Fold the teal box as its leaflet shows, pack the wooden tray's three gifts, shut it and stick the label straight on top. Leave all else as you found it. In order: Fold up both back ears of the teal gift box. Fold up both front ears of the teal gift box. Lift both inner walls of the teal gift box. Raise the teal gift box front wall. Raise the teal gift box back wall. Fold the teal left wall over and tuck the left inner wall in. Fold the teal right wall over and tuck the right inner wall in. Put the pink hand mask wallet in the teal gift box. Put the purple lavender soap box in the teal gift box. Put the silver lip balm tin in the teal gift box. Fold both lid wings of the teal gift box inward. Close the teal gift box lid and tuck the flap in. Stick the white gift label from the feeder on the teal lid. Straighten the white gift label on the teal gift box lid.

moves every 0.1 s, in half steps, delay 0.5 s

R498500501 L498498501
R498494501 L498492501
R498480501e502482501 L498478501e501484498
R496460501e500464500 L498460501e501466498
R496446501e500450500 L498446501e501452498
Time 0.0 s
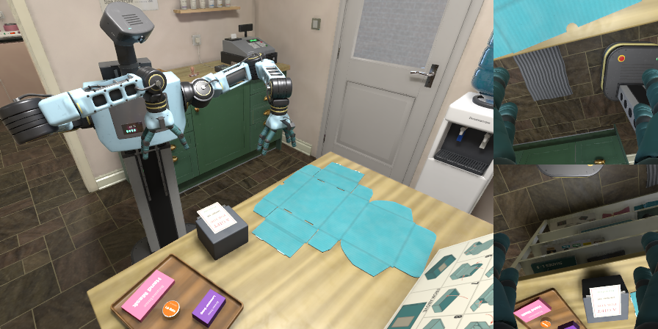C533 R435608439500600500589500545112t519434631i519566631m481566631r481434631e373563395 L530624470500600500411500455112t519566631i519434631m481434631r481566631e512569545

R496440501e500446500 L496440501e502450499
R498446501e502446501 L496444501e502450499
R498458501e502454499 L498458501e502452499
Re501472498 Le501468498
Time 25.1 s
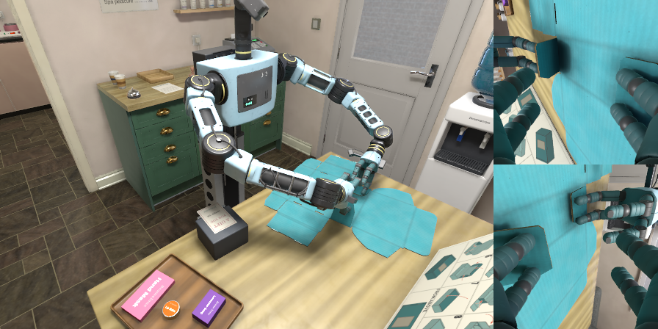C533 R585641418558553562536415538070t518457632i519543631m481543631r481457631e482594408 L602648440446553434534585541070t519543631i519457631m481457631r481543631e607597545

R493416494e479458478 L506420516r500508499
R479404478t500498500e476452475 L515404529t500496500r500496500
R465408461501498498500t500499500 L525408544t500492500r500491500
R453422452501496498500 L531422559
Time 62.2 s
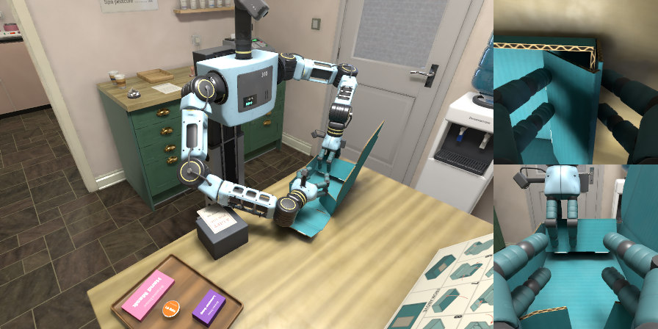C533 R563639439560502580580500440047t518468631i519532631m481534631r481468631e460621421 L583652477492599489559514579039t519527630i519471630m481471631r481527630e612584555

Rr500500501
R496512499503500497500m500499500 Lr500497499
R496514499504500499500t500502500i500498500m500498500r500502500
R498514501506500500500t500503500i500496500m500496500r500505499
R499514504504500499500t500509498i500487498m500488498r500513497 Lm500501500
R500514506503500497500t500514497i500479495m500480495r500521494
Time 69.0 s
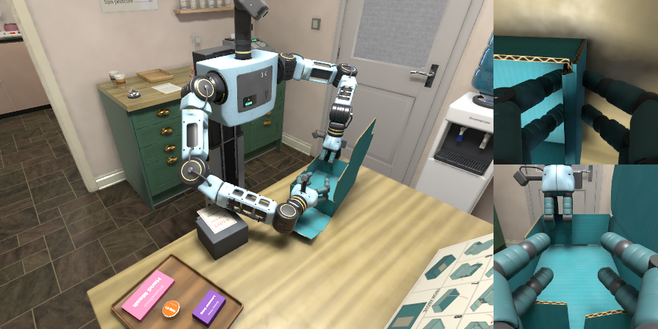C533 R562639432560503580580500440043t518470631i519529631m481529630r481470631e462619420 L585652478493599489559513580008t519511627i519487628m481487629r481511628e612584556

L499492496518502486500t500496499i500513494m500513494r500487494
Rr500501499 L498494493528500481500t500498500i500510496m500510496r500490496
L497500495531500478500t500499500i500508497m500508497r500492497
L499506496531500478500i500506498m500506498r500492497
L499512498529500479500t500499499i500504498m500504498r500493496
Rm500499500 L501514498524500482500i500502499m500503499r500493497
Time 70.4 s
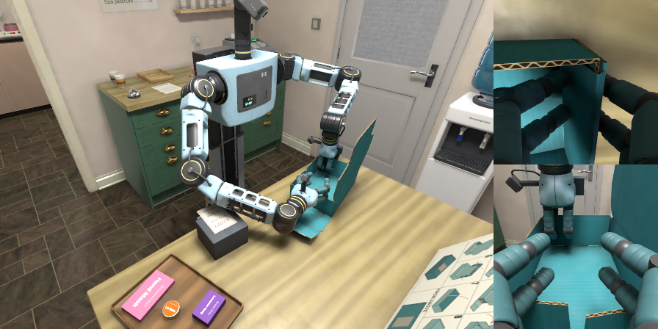C533 R561639432560503580580499440043t518470631i519529631m481530631r481471631e462619420 L585653478514597519558476578011t519514629i519488627m481488627r481514629e609582534

L499508502499502502500i500500501r500496499
Rm500499499 L501510502492502508500t500501500i500499501m500499501
Rr500498501 L501514502484500512500r500497500
L501516502490500507500i500499500m500498501r500498499
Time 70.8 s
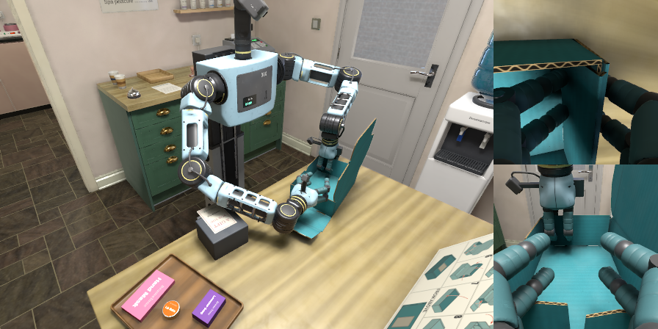C533 R562639432560503580580499440043t518470631i519529631m481530631r481471631e462619420 L585654478515597519557476578012t519514629i519486628m481486628r481513628e609583534

L499514502502500499500m500501500r500498500
L500510500515500490500t500501501m500501500r500499500
L498508499520500487500m500501500
Rm500500501 L498508499515500490500
hold
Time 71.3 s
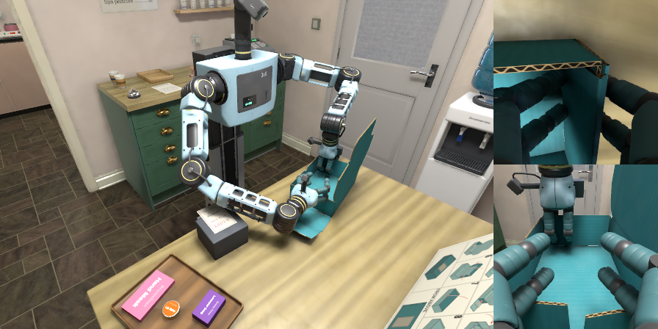C533 R562639432560503580580499440043t518470631i519529631m481529631r481470631e462619420 L585655478512598515558481579014t519515629i519485629m481485629r481514629e609583537

Rm500501501
Rr500500499
R500500500500500500500 L500500500
hold
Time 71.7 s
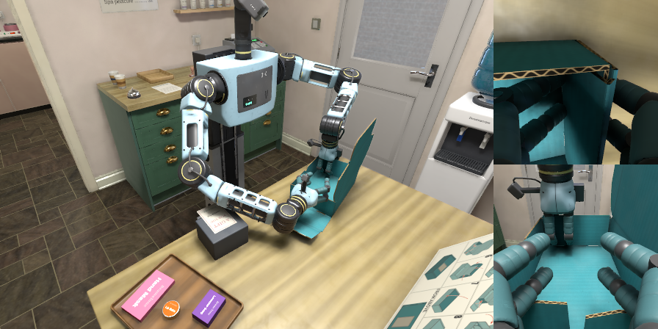C533 R562639432560503580580500440043t518470631i519529631m481529630r481469632e462619420 L585656478515597520558475578016t519516630i519484629m481484629r481514629e608584533

hold
hold
hold
R499506504502500499500r500501500 L501502502
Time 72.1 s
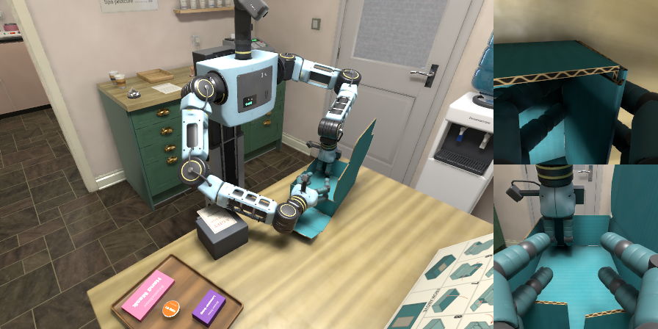C533 R562639432560503580580499440043t518470631i519529631m481530631r481469631e462619420 L585657477518596523557471577016t519516630i519484629m481484629r481515629e607584531

R498510506m500501499 Lr500498499
L499504504
R499510504502500501500
hold
Rr500499501 Lm500500499
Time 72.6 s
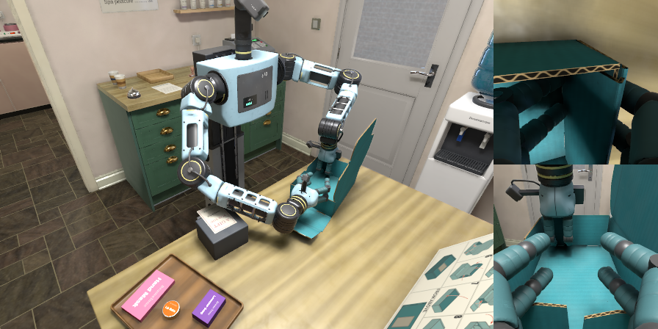C533 R562639432560503580580499440043t518470631i519529631m481530631r481469631e461619419 L585656477517596523557471577016t519517630i519484629m481484629r481516629e607584531

R498510501 Lm500500499
Lm500501500
Lt500497499i500503500m500504500r500495499
R500500500500500500500m500500501 L500500500
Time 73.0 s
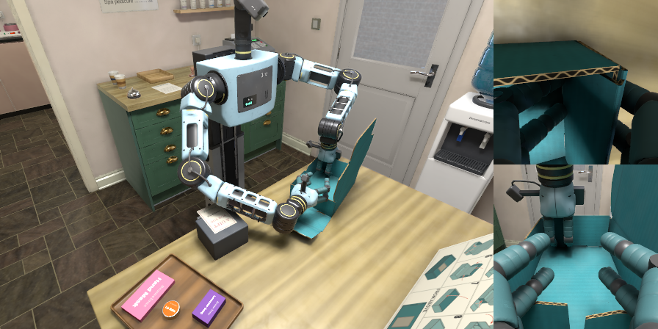C533 R562639432560503580580499440043t518470631i519529631m481530631r481471631e461620420 L585657477517596523557471577016t519517630i519484629m481484629r481515629e607584531

Lm500503500
hold
Rr500500499
Lr500495499
Rm500501500
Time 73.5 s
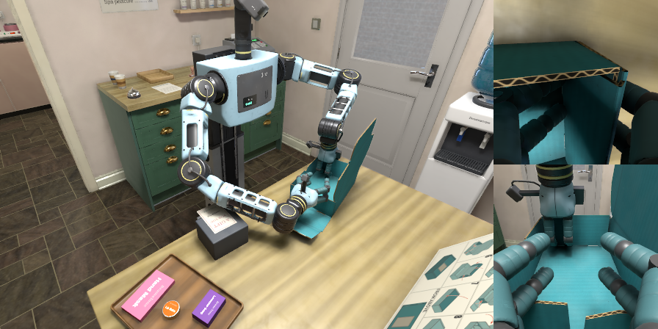C533 R561639432560503580580499440043t518470631i519529631m481530631r481470632e461619420 L585657477517596523557471577016t519516630i519484629m481484629r481515629e607584531

R499504504
R499510504502500499500 L499502502t500499500
hold
R497510503 L499504502
hold
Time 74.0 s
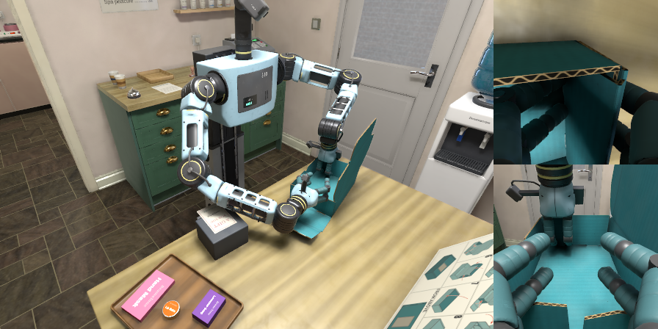C533 R562639432560503580580499440043t518470631i519529631m481530631r481470631e461619420 L585657477517596523557471577014t519515629i519485629m481485629r481515630e607584531

hold
Rm500500499 L499498502490500507500r500496499
L499494502481500516500i500501500m500501500r500498500
Rr500499501 L500490500473500522500i500501500m500501500r500499500
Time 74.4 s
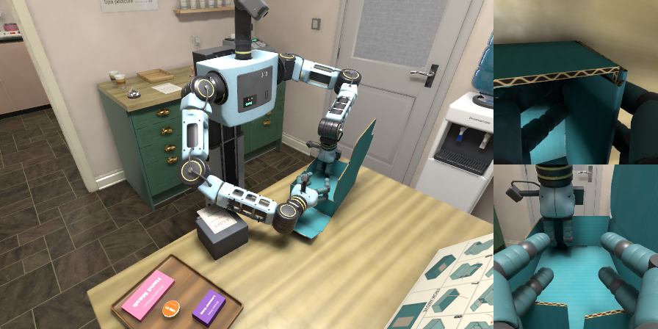C533 R562639432560503580580499440043t518470631i519529631m481530631r481470631e461620420 L585657477517596523557471577014t519515630i519485629m481485629r481514630e607584531

L500488500470500519500i500501500m500501500r500499500
L505488495470502504500t500499500
L511490491471502486500
L516494486472502474500i500501499r500498499
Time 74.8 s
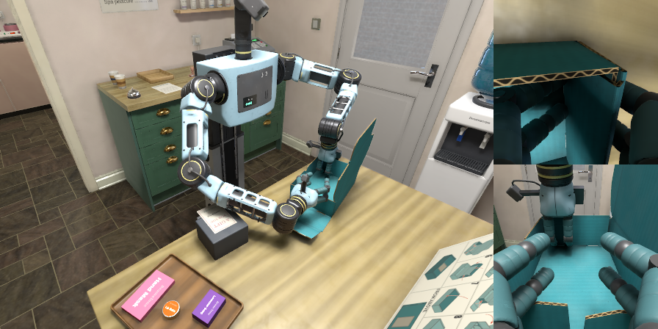C533 R561639432560503580580499440043t518470631i519529631m481530631r481470631e461620420 L585657477516597520557474578014t519515630i519485629m481485629r481515630e608584532

Rm500500501 L519494484471502469500
L519494484472502467500i500502499m500501499
L519494484470502467500t500498499r500497498
L518496486470502467500m500501499r500496498
